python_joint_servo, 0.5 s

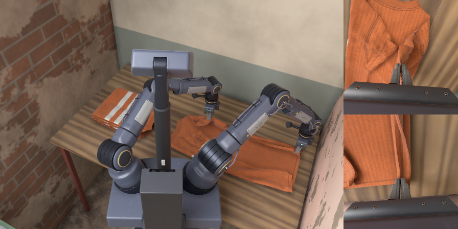R joints 44 46 -32 71 17 50 43, 305 -670 54, -1 1 -100, 90 -44 -1, 3. L joints -34 80 26 50 -42 73 -41, 472 -223 117, -1 0 -100, 97 -24 -1, 4. Torso joints 585. Base. Camera -721 -47 1340, 70 2 -71, 2 -100 0
right.servo_j([0.768, 0.800, -0.553, 1.242, 0.301, 0.879, 0.758])
right.gripper.move(0.003)
left.servo_j([-0.595, 1.404, 0.457, 0.868, -0.740, 1.272, -0.718])
left.gripper.move(0.004)
torso.move(0.585)
base.move(0.000, 0.000, 0.000)

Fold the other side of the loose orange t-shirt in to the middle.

right.servo_j([0.793, 0.805, -0.552, 1.222, 0.308, 0.890, 0.750])
right.gripper.move(0.000)
left.servo_j([-0.618, 1.432, 0.460, 0.815, -0.736, 1.293, -0.736])
left.gripper.move(0.003)
base.move(-0.003, 0.003, 0.017)
